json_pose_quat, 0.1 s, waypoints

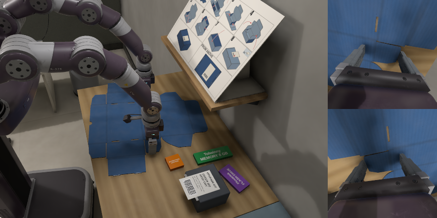R 552 -118 18, 1 7 -100, 0 100 7, 94. L 553 159 18, -1 -6 -100, 0 100 -6, 94. Base. Camera 461 -783 846, 14 71 -69, 99 -15 5
{"right": {"position": [0.552, -0.118, 0.018], "rotation": [0.007, 0.001, 0.999, 0.035], "gripper": 0.094}, "left": {"position": [0.553, 0.159, 0.018], "rotation": [0.004, 0.002, -1.000, 0.031], "gripper": 0.094}, "base": [0.000, 0.000, 0.000]}

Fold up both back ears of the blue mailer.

{"right": {"position": [0.545, -0.122, 0.018], "rotation": [0.004, 0.004, 0.999, 0.036]}, "left": {"position": [0.550, 0.149, 0.018], "rotation": [0.005, -0.003, -0.999, 0.034]}}
